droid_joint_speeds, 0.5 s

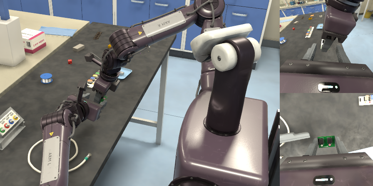R joints -18 134 21 119 -61 10 -32, 494 -348 110, 35 -19 -92, -11 -98 16, 49. L joints 72 4 -73 78 -35 9 -127, 489 -296 128, 0 -95 -31, -98 7 -20, 57. Torso joints 608. Camera 65 620 801, 23 -81 -54, -95 -30 3

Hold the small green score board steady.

[0.00, -0.02, 0.02, 0.01, -0.01, -0.01, -0.01, 0.66, -0.01, -0.02, -0.01, -0.02, 0.01, 0.00, -0.01, 0.48, 0.001]
